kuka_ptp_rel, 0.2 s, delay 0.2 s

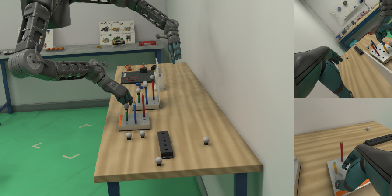R joints -18 42 -44 123 -23 -58 118, 327 -139 96, 23 48 -85, 79 -60 -12, 23, tips 16 20 124, 15 72 125, 7 45 69, -10 42 62. L joints 86 30 -120 69 -7 43 71, 583 62 243, 7 -35 -93, 7 94 -34, 96, tips 15 12 123, 21 -106 124, 4 -106 125, -13 -107 122. Torso joints 552. Camera 397 -1871 585, 2 96 -27, 100 -3 -6

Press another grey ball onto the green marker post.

R: PTP_REL {A1 -4.51, A2 6.21, A3 3.92, A4 0.99, A5 -1.04, A6 1.40, A7 6.41}
R: GRIP(21.6)
L: PTP_REL {A1 0.07, A2 0.03, A3 -0.02, A4 0.01, A5 -0.01, A6 0.04, A7 0.03}
